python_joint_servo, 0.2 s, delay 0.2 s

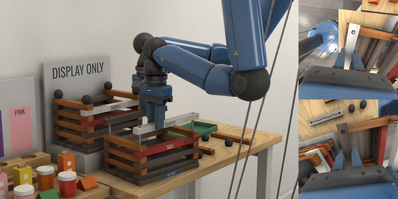R joints -39 24 77 0 -103 -46, 462 92 978, -3 -2 -100, -99 10 3, 23. L joints 0 -18 126 2 -105 -95, 324 206 975, 4 -3 -100, 99 -10 4, 23. Torso joints 830. Base. Camera -595 1233 1323, 66 -72 -19, -74 -68 -1
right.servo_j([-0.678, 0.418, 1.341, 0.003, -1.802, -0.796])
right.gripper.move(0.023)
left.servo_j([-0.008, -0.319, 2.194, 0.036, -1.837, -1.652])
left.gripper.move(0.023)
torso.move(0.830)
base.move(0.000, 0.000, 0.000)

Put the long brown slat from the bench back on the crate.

right.servo_j([-0.680, 0.380, 1.372, -0.003, -1.748, -0.795])
right.gripper.move(0.000)
left.servo_j([-0.045, -0.299, 2.155, 0.000, -1.851, -1.623])
left.gripper.move(0.000)
